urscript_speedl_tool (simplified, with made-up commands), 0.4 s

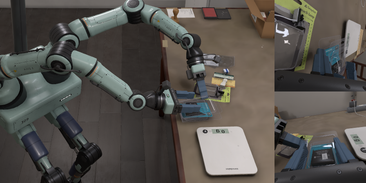R 229 970 1152, 97 16 17, 17 0 -98, 66. L 281 1004 1229, 24 69 -68, -11 -68 -73, 0. Camera 1034, 1 63 78, 100 -2 0

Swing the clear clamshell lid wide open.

right: speedl(in_tool([0.002, 0.001, -0.047, 0.00, 0.02, 0.00]), a=5)
right: rq_move(21)
left: speedl(in_tool([-0.010, 0.044, 0.015, 0.00, 0.00, 0.00]), a=5)
left: rq_move(250)
